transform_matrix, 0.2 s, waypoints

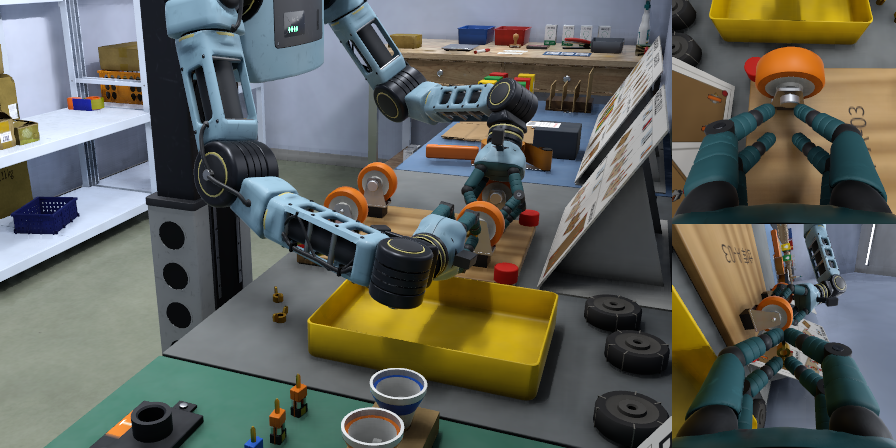R 459 -206 956, 11 99 -10, 14 8 99, 0, tips 18 -7 130, 19 7 130, -19 7 131, -19 -8 131. L 470 -29 920, 0 -64 -77, -100 0 1, 19, tips 18 18 131, 19 -17 131, -19 -17 131, -19 17 131. Base. Camera 658 -1171 1316, -35 87 -34, 93 37 -1
right matrix: -0.984 0.144 0.106 0.459 0.119 0.082 0.990 -0.206 0.134 0.986 -0.097 0.956; gripper: 0.000; thumb: 0.018 -0.007 0.130; index: 0.019 0.007 0.130; middle: -0.019 0.007 0.131; ring: -0.019 -0.008 0.131
left matrix: 0.005 -1.000 -0.004 0.470 -0.766 -0.001 -0.643 -0.029 0.643 0.006 -0.766 0.920; gripper: 0.019; thumb: 0.018 0.018 0.131; index: 0.019 -0.017 0.131; middle: -0.019 -0.017 0.131; ring: -0.019 0.017 0.131
base: 0.000 0.000 0.000

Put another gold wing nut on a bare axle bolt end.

right matrix: -0.984 0.143 0.106 0.459 0.118 0.082 0.990 -0.206 0.133 0.986 -0.098 0.956; thumb: 0.018 -0.006 0.130; index: 0.019 0.004 0.129; middle: -0.019 0.002 0.129; ring: -0.019 -0.003 0.129
left matrix: 0.005 -1.000 -0.001 0.465 -0.766 -0.003 -0.642 -0.037 0.642 0.004 -0.766 0.919; thumb: 0.018 0.017 0.132; ring: -0.019 0.017 0.132
